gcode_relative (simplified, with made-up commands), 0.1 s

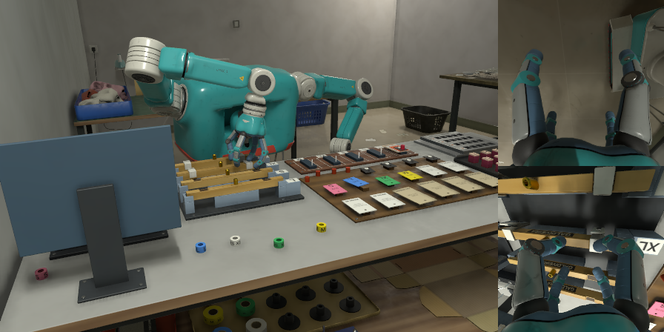R 424 -187 892, -5 -25 -97, 82 54 -18, 60, tips 0 -37 123, 32 0 118, 0 37 123, -37 0 123. L 145 399 544, 0 0 -100, 55 -83 0, 126, tips 0 73 123, 73 0 123, 0 -73 123, -73 0 123. Base. Camera 1358 -677 1241, -83 45 -33, 49 87 -4

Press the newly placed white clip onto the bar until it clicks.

T1 G91 G1 X0.0 Y0.0 Z0.0 A0.0 B0.0 C0.0 S60.5
T1 M100 (index) 1.6 0.0 0.5
